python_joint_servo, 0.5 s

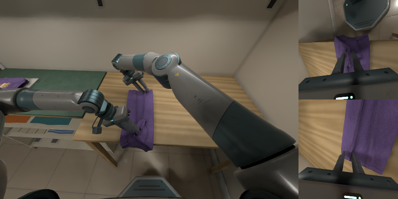R joints 91 -20 -124 36 -80 96 -127, 696 29 33, 0 -53 -85, 0 85 -53, 26. L joints 76 49 -93 140 73 -58 91, 397 79 44, 0 -50 -86, 0 86 -50, 27. Torso joints 648. Base. Head 0 48. Camera 135 2 571, 67 0 -75, 0 -100 0
right.servo_j([1.583, -0.346, -2.167, 0.627, -1.403, 1.680, -2.217])
right.gripper.move(0.026)
left.servo_j([1.330, 0.863, -1.620, 2.438, 1.279, -1.015, 1.585])
left.gripper.move(0.027)
torso.move(0.648)
base.move(0.000, 0.000, 0.000)
head.move(0.002, 0.837)

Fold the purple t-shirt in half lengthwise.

right.servo_j([1.629, -0.332, -2.103, 0.656, -1.365, 1.657, -2.207])
right.gripper.move(0.030)
left.servo_j([1.369, 0.966, -1.599, 2.457, 1.387, -1.012, 1.483])
left.gripper.move(0.030)
head.move(0.003, 0.837)
